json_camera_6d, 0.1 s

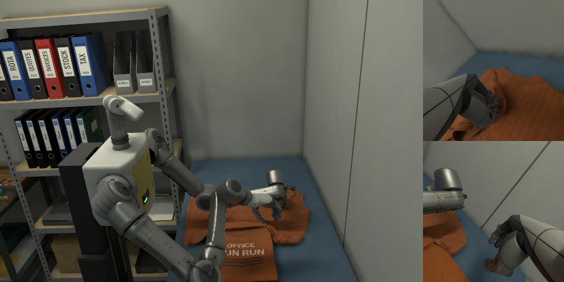R 230 309 1404, 32 84 43, 92 -38 7, 32, tips 15 27 134, 25 75 135, 6 75 135, -11 75 131. L 368 324 1802, 7 92 39, -36 39 -85, 0, tips 17 -42 133, 26 -54 136, 5 -49 134, -11 -51 132. Base. Camera 1077, -7 -92 -40
{"right": {"position": [0.230, 0.309, 1.404], "rotation": [-0.223, -0.373, 0.900, 0.921, -0.383, 0.070], "gripper": 0.032, "thumb": [0.015, 0.027, 0.134], "index": [0.025, 0.075, 0.135], "middle": [0.006, 0.075, 0.135], "ring": [-0.011, 0.075, 0.131]}, "left": {"position": [0.368, 0.324, 1.802], "rotation": [0.931, 0.082, -0.356, -0.359, 0.389, -0.848], "gripper": 0.000, "thumb": [0.017, -0.042, 0.133], "index": [0.026, -0.054, 0.136], "middle": [0.005, -0.049, 0.134], "ring": [-0.011, -0.051, 0.132]}, "base": [0.000, 0.000, 0.000]}

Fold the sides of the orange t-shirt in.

{"right": {"position": [0.230, 0.309, 1.405], "rotation": [-0.223, -0.373, 0.901, 0.921, -0.382, 0.070], "gripper": 0.032, "thumb": [0.014, 0.026, 0.134], "index": [0.025, 0.075, 0.135], "middle": [0.006, 0.075, 0.135], "ring": [-0.011, 0.075, 0.131]}, "left": {"position": [0.368, 0.330, 1.805], "rotation": [0.931, 0.082, -0.356, -0.359, 0.389, -0.848], "gripper": 0.000, "thumb": [0.022, -0.077, 0.114], "index": [0.019, -0.030, 0.123], "middle": [0.006, -0.039, 0.129], "ring": [-0.011, -0.051, 0.132]}, "base": [0.000, 0.000, 0.000]}
